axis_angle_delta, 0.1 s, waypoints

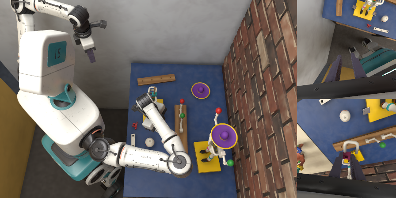R 334 -333 236, 11 -42 -90, 97 24 1, 23. L 301 119 456, -1 0 -100, -39 -92 0, 30. Base. Camera -40 -561 1474, 33 30 -90, 69 -72 1

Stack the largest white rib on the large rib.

right position: 2.1 1.4 2.7; rotation: 0.00 0.00 1.00 17.5; gripper: 0.0
left position: 0.0 -0.1 0.0; rotation: 0.69 -0.69 0.23 0.5
base: 0.0 0.0 0.0
